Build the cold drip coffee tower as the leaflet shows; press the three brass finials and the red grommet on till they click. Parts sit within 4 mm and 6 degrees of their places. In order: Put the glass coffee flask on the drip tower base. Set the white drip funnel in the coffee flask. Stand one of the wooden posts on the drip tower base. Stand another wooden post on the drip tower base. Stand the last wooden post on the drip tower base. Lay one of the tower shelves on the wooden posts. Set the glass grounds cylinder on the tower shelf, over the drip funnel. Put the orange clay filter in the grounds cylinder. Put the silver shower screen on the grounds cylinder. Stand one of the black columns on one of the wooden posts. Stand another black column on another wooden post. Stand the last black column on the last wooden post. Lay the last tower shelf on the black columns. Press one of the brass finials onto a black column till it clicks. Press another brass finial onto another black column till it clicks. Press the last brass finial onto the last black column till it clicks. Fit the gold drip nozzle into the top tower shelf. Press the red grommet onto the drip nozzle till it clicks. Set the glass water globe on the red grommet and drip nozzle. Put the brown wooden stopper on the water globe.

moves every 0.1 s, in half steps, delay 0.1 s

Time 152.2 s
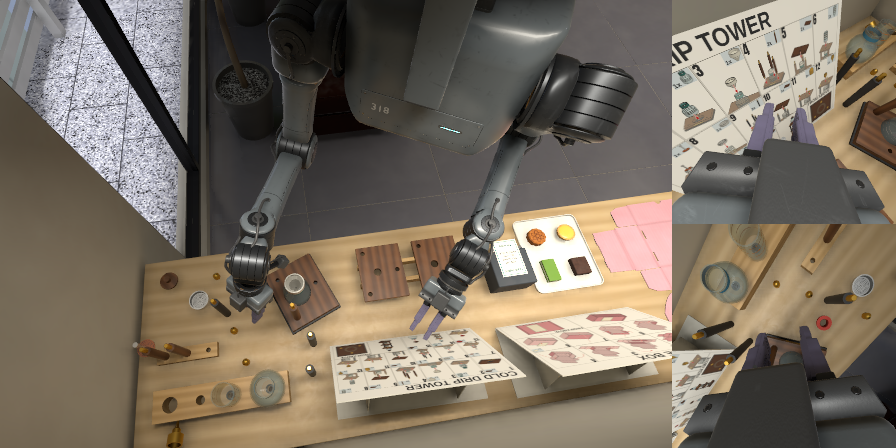C564 R445730300482595475419500559040e474700400 L550736291454559433420505560027e613685408

R395504466
R396498464502500501500
R395494466505500497500
R394492465506502495500
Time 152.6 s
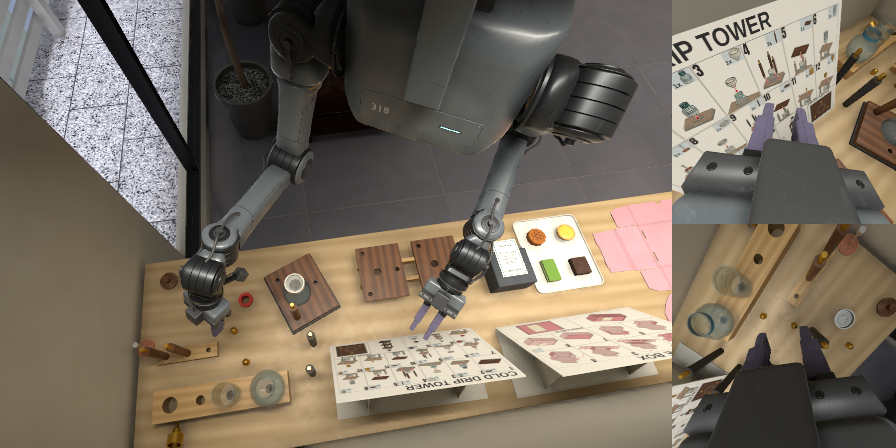C564 R423731293481595474419500559040e471698387 L550736291454559433420505560027e613685408

R399498467506502495500
R410522472505500497500
R424546476
R452556487502500501500
